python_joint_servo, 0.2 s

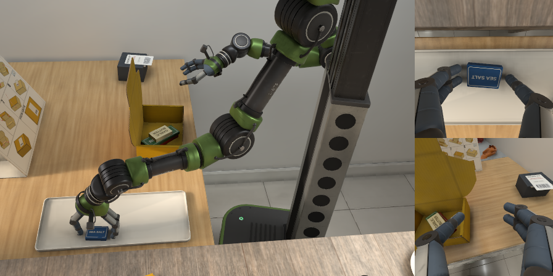R joints -4 -34 131 56 -51 47, 438 -122 170, 88 7 -47, 8 -100 0, 69, tips 0 -44 145, 12 43 147, -12 43 147. L joints 34 23 69 19 -56 149, 585 521 20, 0 -1 -100, 99 15 0, 78, tips 0 48 146, 12 -47 146, -12 -47 146. Torso joints 721. Base. Camera 211 1328 1096, 7 -77 -64, -99 -13 5
right.servo_j([-0.073, -0.590, 2.284, 0.975, -0.899, 0.824])
right.gripper.move(0.069)
right.move_thumb(0.000, -0.044, 0.145)
right.move_index(0.012, 0.043, 0.147)
right.move_middle(-0.012, 0.043, 0.147)
left.servo_j([0.589, 0.396, 1.206, 0.339, -0.981, 2.606])
left.gripper.move(0.078)
left.move_thumb(0.000, 0.048, 0.146)
left.move_index(0.012, -0.047, 0.146)
left.move_middle(-0.012, -0.047, 0.146)
torso.move(0.721)
base.move(0.000, 0.000, 0.000)

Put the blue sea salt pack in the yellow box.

right.servo_j([-0.074, -0.588, 2.284, 0.973, -0.899, 0.827])
right.gripper.move(0.070)
left.servo_j([0.590, 0.395, 1.202, 0.343, -0.976, 2.603])
left.gripper.move(0.069)
left.move_thumb(0.000, 0.044, 0.146)
left.move_index(0.012, -0.042, 0.147)
left.move_middle(-0.012, -0.042, 0.146)
